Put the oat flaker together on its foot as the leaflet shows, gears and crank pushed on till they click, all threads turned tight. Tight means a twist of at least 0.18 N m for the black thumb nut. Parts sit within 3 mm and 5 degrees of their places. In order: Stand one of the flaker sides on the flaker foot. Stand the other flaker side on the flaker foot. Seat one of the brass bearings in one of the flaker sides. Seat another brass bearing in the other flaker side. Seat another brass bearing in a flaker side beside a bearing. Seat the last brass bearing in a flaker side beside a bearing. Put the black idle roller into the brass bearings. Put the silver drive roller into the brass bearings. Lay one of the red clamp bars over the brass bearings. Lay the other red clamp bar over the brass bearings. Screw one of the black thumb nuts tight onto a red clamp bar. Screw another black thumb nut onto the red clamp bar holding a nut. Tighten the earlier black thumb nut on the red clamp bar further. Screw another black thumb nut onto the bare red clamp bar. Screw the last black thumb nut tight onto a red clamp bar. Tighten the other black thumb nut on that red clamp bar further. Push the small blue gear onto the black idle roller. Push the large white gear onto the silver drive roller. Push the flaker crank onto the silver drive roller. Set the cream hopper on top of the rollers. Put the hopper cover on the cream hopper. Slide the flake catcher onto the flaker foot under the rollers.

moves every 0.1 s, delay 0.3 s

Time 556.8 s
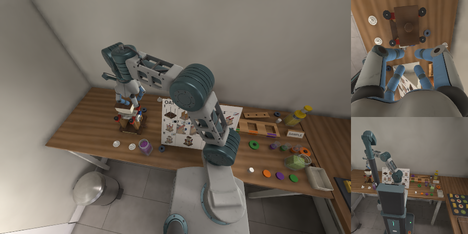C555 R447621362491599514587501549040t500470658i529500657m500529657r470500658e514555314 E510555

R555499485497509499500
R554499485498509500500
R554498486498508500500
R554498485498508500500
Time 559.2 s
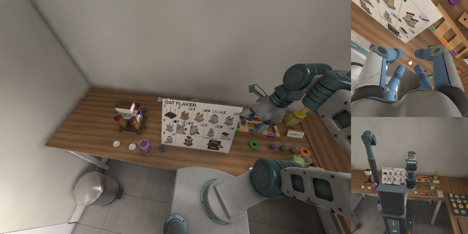C555 R587618324496600505597505475040t500470658i529500657m500529657r470500658e581548249 E510555

R554499485499509499500
R554499486499509499500
R554500486498509499500
R553502487497509499500
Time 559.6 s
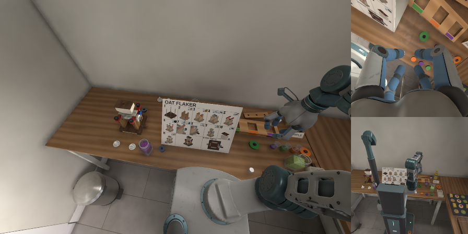C555 R610617317496600503593505463040t500470658i529500657m500529657r470500658e581546251 E510555

R550509488496509499500
R547517489495508498500
R544527490494508498500
R541534492493508498500
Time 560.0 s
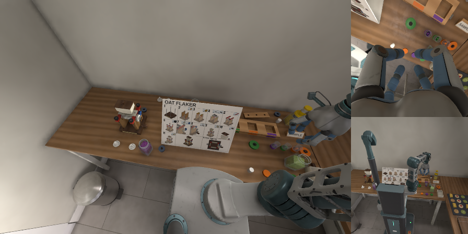C555 R633617311496600501587504451040t500470658i529500657m500529657r470500658e587545257 E510555

R540538492492509498500
R540538492492509498500
R540538492492508497500
R539539492492508497500e536523524
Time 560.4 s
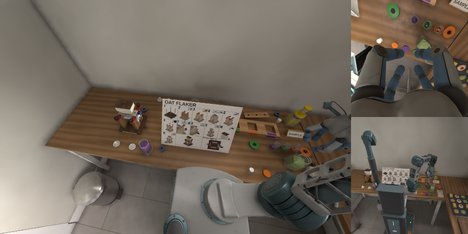C555 R652627305496600493580499440040t500470658i529500657m500529657r470500658e599547266 E510555

R539539492492508498500
R540539491493508498500
R540539493493508497500
R539538494492508497500
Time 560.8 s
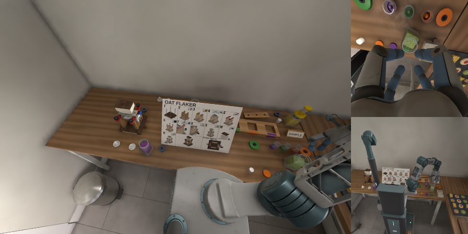C555 R670644301496598482572490431040t500470658i529500657m500529657r470500658e615555277 E510555

R533538495493507498500
R525537497495505498500
R514528499497503498500
R506518501
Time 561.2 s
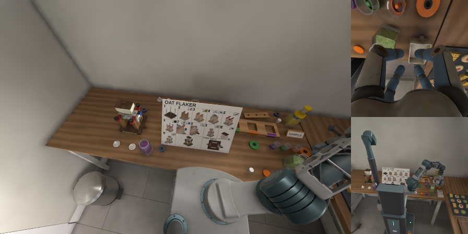C555 R687660296495596473563482424040t500470658i529500657m500529657r470500658e631571288 E510555

R502509503
hold
hold
hold
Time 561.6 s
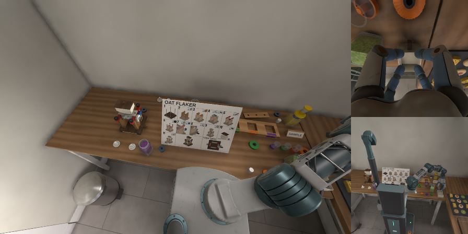C555 R694672294494595469558478422040t500470658i529500657m500529657r470500658e638584293 E510555

hold
hold
R499504500
R499509500499500500500
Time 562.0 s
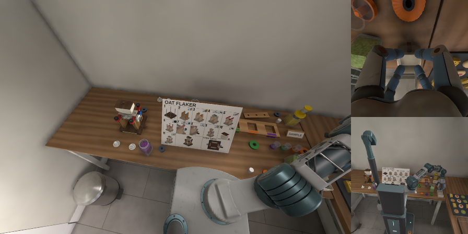C555 R694673294495595468558477422040t500470658i529500657m500529657r470500658e638584293 E510555

R500515501
R500518502
R500516500
R500511499
R500505500
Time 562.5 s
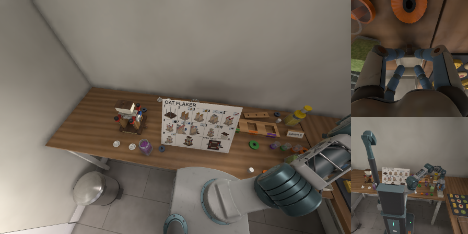C555 R694677295494594468558477422040t500470658i529500657m500529657r470500658e638586294 E510555

hold
hold
hold
Rt500512500i489500500m500489500r512500500
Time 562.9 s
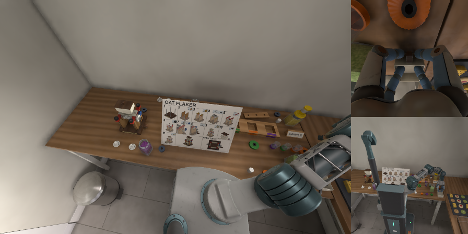C555 R694682295495594468558477422040t500470658i529500657m500529657r470500658e639588294 E510555

hold
Rt500511500i489500500m500488500r512500500
Rt500503498i496500498m500496498r505500498
Rt500506495i490500494m500493495r508500494
Rt500508494i486500492m500490493r511500493
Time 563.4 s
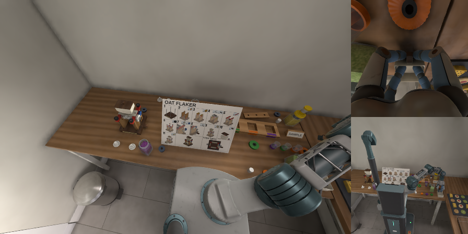C555 R694682295495594468558477422025t500479658i523500658m500522657r477500658e639588294 E510555

Rt500506497i489500495m500493496r507500496
Rm500495498r505500498
Rm500496498r504500498
hold
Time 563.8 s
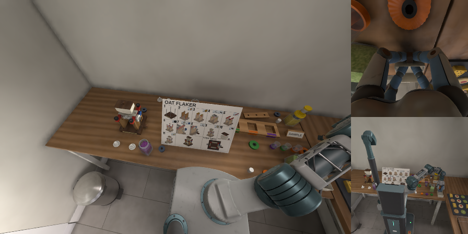C555 R694682295495594468558477422018t500480656i520500657m500517655r483500655e639588294 E510555

hold
R500496500
R500491500
R499483499i490499495m501497499r504499498
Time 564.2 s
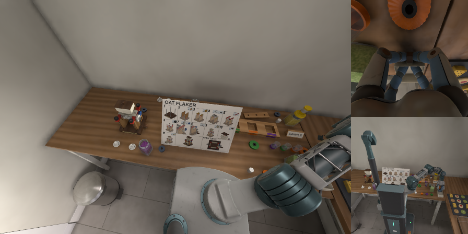C555 R694682295495595468558477422018t500480657i520500657m500517655r483500655e639588294 E510555

R496476497500499501500
R489471491502496502500t500507497i489499494m501496498r505499498e490475484
R481469484503493502500t500508496i487499493m501494497r506499497
R473467476505489502500t500509496i485498493m501492496r508498496
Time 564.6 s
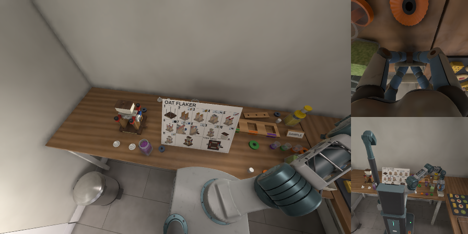C555 R693677294495595468558477422018t500480656i520500657m500517655r483500655e638586293 E510555

R465468474506487503500i485498493m501492496r509498496
R459472477506486504500t500509496i485498492m502492496r509498496
R455478483506485504500i485498492m502493496r508498496
R451487494506485503500i484498492m502493497r507498496
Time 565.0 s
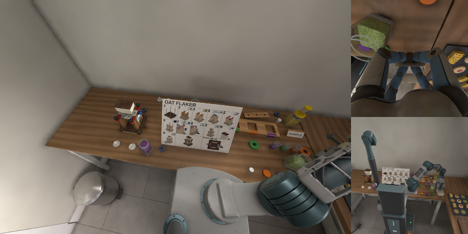C555 R685663287496596473568482429017t500481656i520500656m500517655r484500655e631570283 E510555

R446494503506485503500i485498492m502493497r507498496
R445500510506485503500i484498492m502493497r507498496e466483479
R446503515506485503500i484498492m502494497r507498497
R449507521506485502500i484498492m502494497r507497497
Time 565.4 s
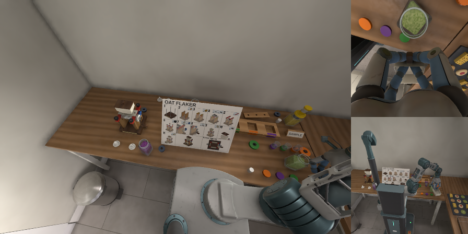C555 R665656282498598481583491445016t500481656i520500656m500516655r484500655e615554269 E510555

R452511528506485502500t500510495i484497492m502494497r507497497
R453514532506485502500i484497491m502494497r507497496
R455514532506484501500i484497491m502494497r507497496
R455511532506484500500i484497491m502494497r507497496e489499504
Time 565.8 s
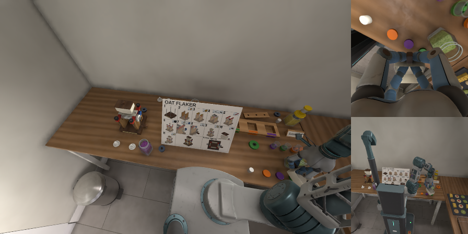C555 R643658290499599489593496464016t500481656i520500656m500516655r484500655e601548262 E510555

R455507531506485501500i484497492m502494497r506497497e491501500
R455497528505485501500i484497492m502494497r506497497e490500494
R456487526504485500500i484497492m503494497r506497497e487499490
R455478524503484500500i484497492m503495498r506497497
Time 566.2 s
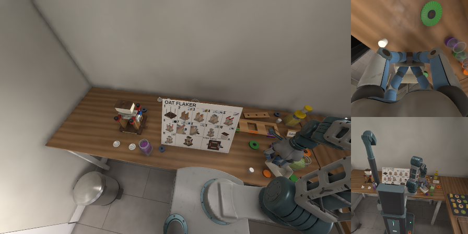C555 R624663303501600497599499486016t500481656i520500656m500516655r484500655e595547263 E510555

R455473523502484500500i484497491m503495497r506497497
R456471523502484500500i484497491m503495497r506497497
R456471522502485500500i484497491m503495497r506497497
R455473521502485500500i484497492m503495498r506496497
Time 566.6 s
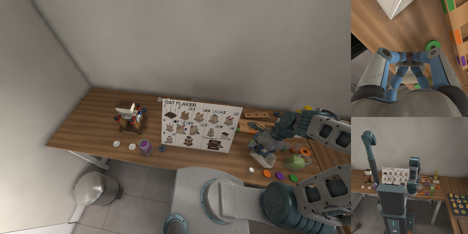C555 R605657314501600502600499509016t500481656i520500656m500516655r484500655e590546260 E510555

R454475519502484500500i484497492m503495498r506496497
R451481514501484499500i484496492m503495498r505496498
R449487508501485498500i484496492m503495498r505496498
R446494503501485498500i484496492m503495498r505496498
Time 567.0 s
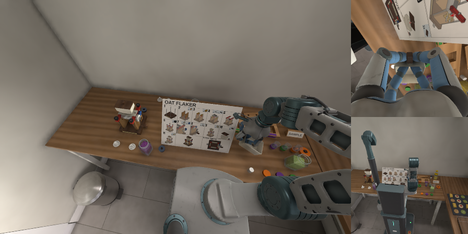C555 R585645323501600506595497532016t500481656i520500656m500516655r484500655e587545256 E510555

R444498498502484498500i484496492m503495498r506496498
R443500497502484498500i483496491m503495497r506496497
R442500497501485498500i483496491m503495497r505496497
R442500497501485498500i484496492m503495498r505496497
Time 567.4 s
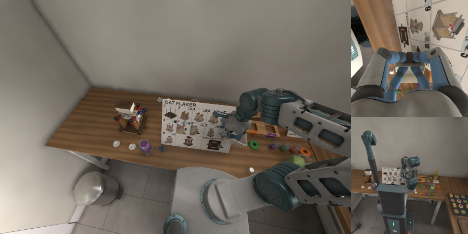C555 R563640326502600508585494552016t500481656i520500656m500516655r484500655e588545260 E510555

R443500497501484497500i484496491m503496498r505496497
R443500496501484497500i483496491m503496498r505496497
R443500496501484498500t501509496i483496491m504496498r505496498
R443500496502485498500t501509496i484496491m504496498r505496498e463502523
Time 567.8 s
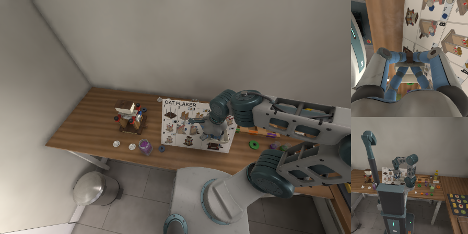C555 R539640325504599511570489570016t500481656i520500656m500516655r484500655e585545271 E510555

R443499497502485498500t501509496i484496491m504496498r505496498e459504520
R443500496502484498500i483496491m504496498r505495497
R443500497501484498500i484496491m504496498r505495497
R443500497501484498500t501509496i484496492m504496499r505495498
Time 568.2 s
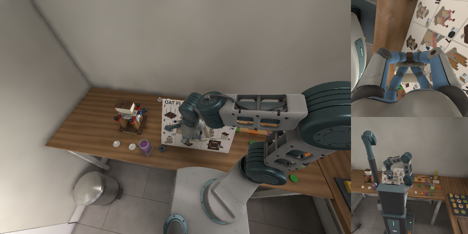C555 R514640323506599514552485584017t500481656i520500656m500517655r484500655e571546284 E510555

R443500496502484498500t501510495i484496491m504496498r504495498
R443500496502485498500t501510495i484496491m504496498r504495498
R443499497502485498500t501510495i484496491m504496498r505495498
R443499497502485497500i484496491m504496498r505495498
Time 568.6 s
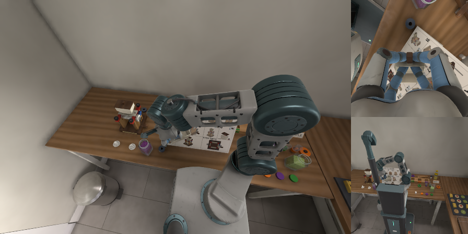C555 R490640322506598517530482594017t500481656i520500656m500517655r483500655e552548292 E510555

R443500497502484497500t501509496i484496492m504496499r504495498
R443500496502484498500t501509496i484496492m504496499r504495498
R444500496502485498500t501509496i484496492m504496498r504495498
R444500496502485498500t501510496i483496492m504496498r504495498
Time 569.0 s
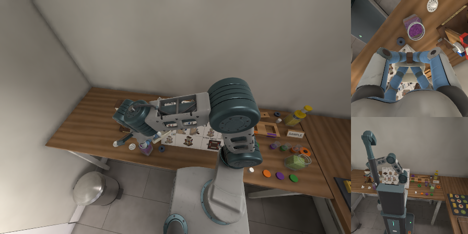C555 R465640320506598520508479598016t500481656i520500656m500517655r484500655e530553295 E510555

R443500497503484498500t501510496i483496491m504496498r504495498
R444500497503484498500t501510495i483496491m504496498r504495498
R447503497502484498500t501510495i484496491m504496498r504495498
R456513497502485497500t501510495i484496491m504496498r504495498
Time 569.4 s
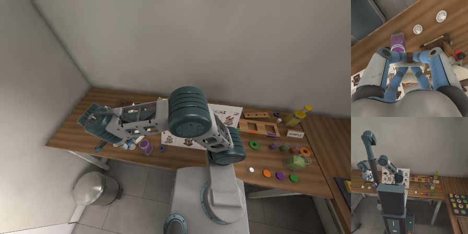C555 R441640319505597523484477596017t500481656i520500656m500517655r483500655e507559295 E510555

R469525498503485497500t501510495i484496491m504496498r504495498
R483539500503485497500t501510495i484496491m505496498r504495498
R494548501502485497500t501510495i484496491m505496498r504495498e490521501
R501549504501487497500t501510495i484496491m505496498r504495498e494520504
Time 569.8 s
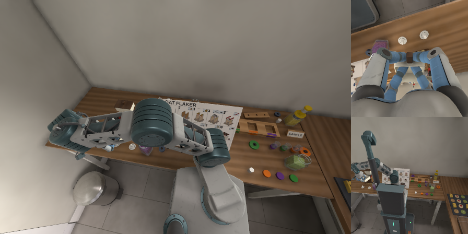C555 R420644317503596527462477589016t500481656i520500656m500517655r483500656e486565292 E510555

R503542506501490498500t501510495i484496491m505496498r504495498e497518505
R503528507501494499500t501510495i484496492m505496498r504495498
R503516507t501510495i484496492m505496498r504495498
R501506504t501510495i484496492m505497498r504495498
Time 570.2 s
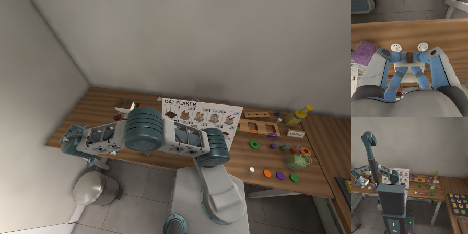C555 R417663318503595530443477579016t500481656i520500656m500517655r483500656e480573292 E510555

R501501502t501508497i487496494m504498499r502496499
Rt501509496i485496492m504496498r504496498
Rt501510496i483496492m504495498r505496498
R500501501t501511495i482496491m504496498r505496498
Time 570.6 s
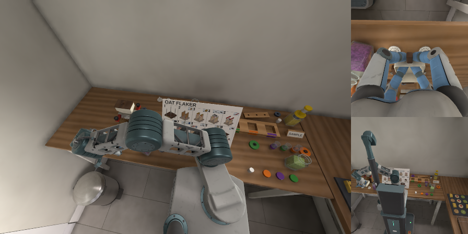C555 R417670320503595531440477577017t500481656i520500656m500517655r483500656e479577293 E510555

R501505507501502499500t501510495i483496491m505496498r504495498
R502508513502503498500t501510495i484496492m505496498r504495498
R503507516502502498500t501510495i484496492m505496498r504495498
R503504516t501510495i484496492m505496498r504495498
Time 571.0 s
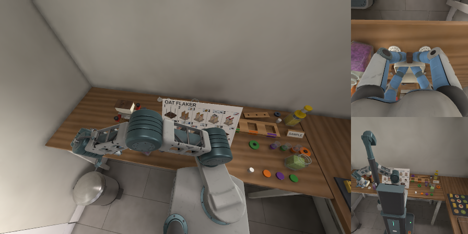C555 R417670321503595531441477577017t500481656i520500656m500517655r483500656e479577293 E510555

R503501516t501510495i484496492m505496498r504495498
R503500517t501510495i484496491m505496498r504495498
R503499516t501510495i484496491m505497498r504495498
R503499516t501510495i484496491m505497498r504495498
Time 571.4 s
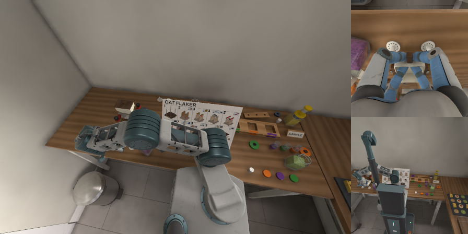C555 R419673328506594532442477578016t500481656i520500656m500517655r483500656e476579295 E510555

R503499517t501510495i484496491m505497498r504495498
R503501516t501510495i484496492m505496499r504495498
R502504512t501510495i484496492m505496499r504495498
R502507508t501510495i484496492m505496499r504495498
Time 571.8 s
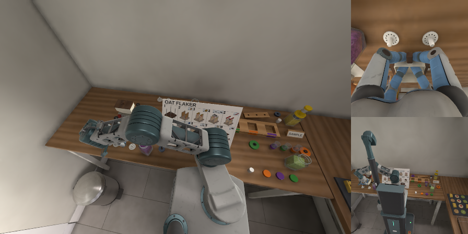C555 R420673335505594532442477578017t500481656i520500656m500517655r483500656e477579299 E510555

R501508504t501510495i484496492m505496498r504495498
R501506501t501510495i484496492m505496498r504495498
R500503500t501510495i484496492m505496498r504495498
Rt501510495i484496492m505497498r504495498
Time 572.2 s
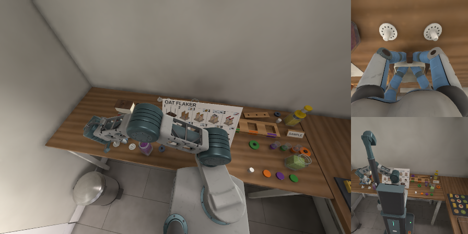C555 R421675340505594532442477578017t500481656i520500656m500517655r483500656e477581302 E510555

Rt501510495i484495491m505497498r504495498
Rt501510495i484495491m505497498r504495498
Rt501507497i488497494m503497499r503497499
Rt500502499i496499499m501499500r501499500
Rt500499500i501500500m500501500r499500500
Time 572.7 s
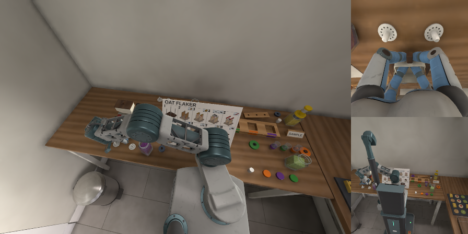C555 R421676340505594532442477578017t500481656i520500656m500517655r484500655e477581302 E510555

Rt500497500i503500500m500503500r497500500
Rt500496500i505500500m500506500r494500500
Rt500492500i508500500m500509501r490500501
Rt500492501i508500501m500509502r491500501
Rt500495501i504500501r493500501
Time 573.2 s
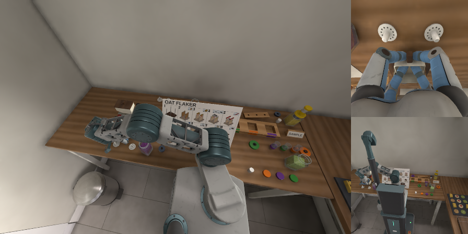C555 R421676340505594532442476578020t500479656i522500656m500518655r482500656e477581302 E510555

R500499500m500504501r496500501
R501495499502500500500
R501491497505499499500
R500489495508499498500
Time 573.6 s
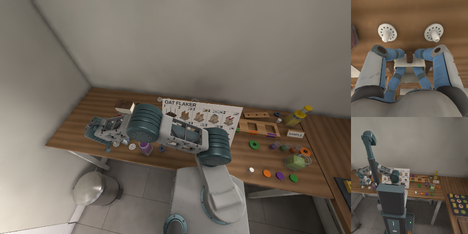C555 R421676340505594532442476578037t500471657i530500657m500527657r473500657e477581302 E510555

R499490494510500498500
R498494490511500498500
R498499485513500498500
R497504481514500497500
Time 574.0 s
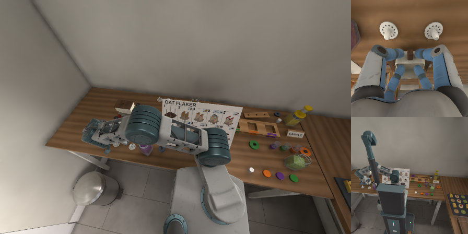C555 R421673339506592538441472576040t500470657i530500657m500529657r471500657e476580299 E510555

R497509481514500497500
R498514487512501498500
R499517495511500498500
R501514503507500499500
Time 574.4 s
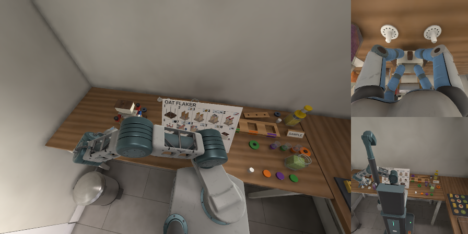C555 R420672334509584554440461570040t500470657i530500657m500529657r471500657e470582289 E510555

R502508509
R504504518
R504503524
R505501526
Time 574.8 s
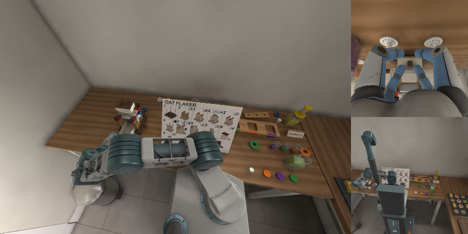C555 R420678331511574566439453564040t500470657i530500657m500529657r471500657e464590281 E510555

R505500527
R505500524e504502515
R503500520e503502512
R502499514e504503509
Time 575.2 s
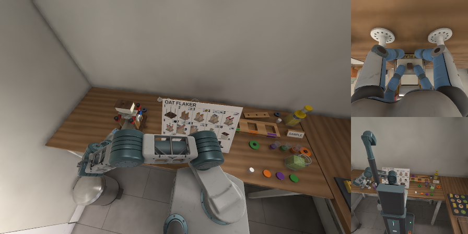C555 R421679340511574566439452564039t500470657i530500657m500529657r471500657e465590286 E510555

R502499509e503502506
R502500505e501500503
Rm500501501
Rm500502501r497500501
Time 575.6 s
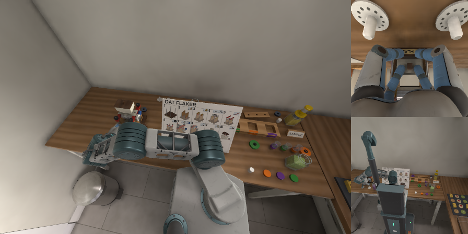C555 R422679349511574566439453564039t500470657i530500657m500529657r471500657e466591292 E510555

hold
Rm500504501r496500501
R502500502m500504502r495500502
R503500501
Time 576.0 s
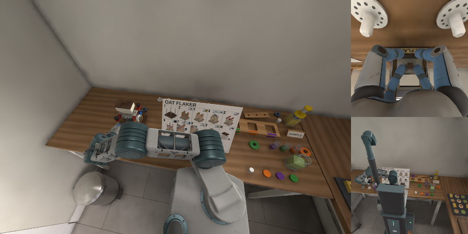C555 R422679350511574566439452563038t500470657i530500657m500527657r473500657e466591292 E510555

Rm500505502
Rr495500502
hold
Rr494500501
R502500502m500505502
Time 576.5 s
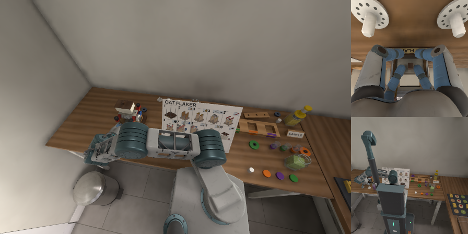C555 R423679349510574566439452563039t500470657i530500657m500529657r472500657e467591292 E510555

R502500500r494500502
R502500498
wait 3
R500499499t500490500i510500500m500513499r486500500
R499496496m500515499r485500500
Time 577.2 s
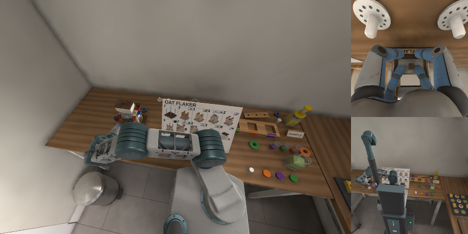C555 R423679348511574566439452563042t500470657i530500657m500531659r469500658e467591292 E510555

R497490492m500515499r485500499
R497483488m500510499r489500499
R497478483m500499500r494500500
R497474481499500500500m500494500r504500500
R497471483496500500500m500493500r507500500
